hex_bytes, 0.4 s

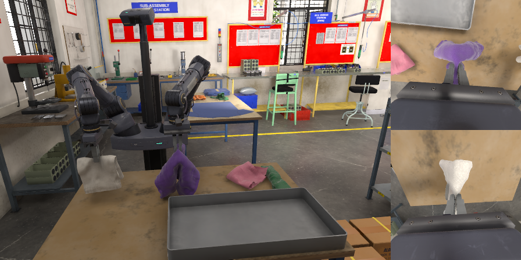R -419 433 952, 0 100 0, 11 0 -99, 4. L -87 425 1024, 1 100 0, -100 1 -9, 9. Base. Camera 665, -1 32 95, 100 3 0

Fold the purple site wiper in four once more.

7DB8287FC7FA7FA628FFF7B779A6EC800800800F47800800800
